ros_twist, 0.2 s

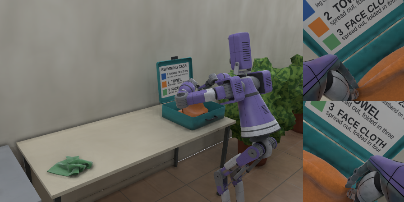R 519 -82 162, -1 0 -100, 100 2 -1, 0, tips 18 44 122, 27 55 126, 5 54 124, -12 50 122. L 511 163 163, -1 0 -100, -100 -2 1, 0, tips 14 -43 122, 19 -59 125, 4 -55 124, -13 -53 121. Base. Camera -971 1692 922, 73 -59 -33, -62 -78 3

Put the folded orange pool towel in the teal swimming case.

right_twist: {linear: {x: 0.070, y: 0.004, z: -0.047}, angular: {x: -0.01, y: -0.03, z: 0.00}}
right_gripper: {position: 0.000}
right_thumb: {thumb_x: 0.000, thumb_y: 0.000, thumb_z: 0.000}
right_index: {index_x: 0.000, index_y: 0.000, index_z: 0.000}
right_middle: {middle_x: 0.000, middle_y: 0.000, middle_z: 0.000}
right_ring: {ring_x: 0.000, ring_y: 0.000, ring_z: 0.000}
left_twist: {linear: {x: 0.063, y: 0.004, z: -0.047}, angular: {x: 0.00, y: 0.00, z: 0.00}}
left_gripper: {position: 0.000}
left_thumb: {thumb_x: 0.000, thumb_y: 0.000, thumb_z: 0.000}
left_index: {index_x: 0.000, index_y: 0.000, index_z: 0.000}
left_middle: {middle_x: 0.000, middle_y: 0.000, middle_z: 0.000}
left_ring: {ring_x: 0.000, ring_y: 0.000, ring_z: 0.000}
cmd_vel: {linear: {x: 0.000, y: 0.000}, angular: {z: 0.00}}
